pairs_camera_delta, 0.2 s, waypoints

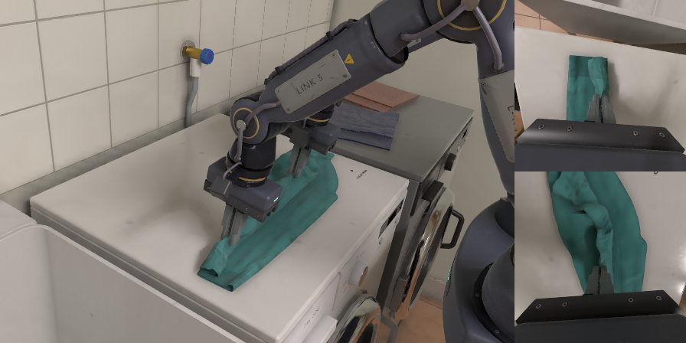R 79 -3 1009, -22 82 53, 83 44 -33, 3. L -43 104 806, -22 82 54, -83 -44 33, 4. Base. Camera 525, 10 -87 -48

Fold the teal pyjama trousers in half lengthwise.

R: position x=+10 y=-4 z=-8 rotation rx=+2.8 ry=-2.0 rz=+4.1 grip=-1 | L: position x=+7 y=-3 z=-5 rotation rx=+2.4 ry=-2.0 rz=+4.1 grip=-2 | base forward=+0 left=+0 turn_left=+0.0
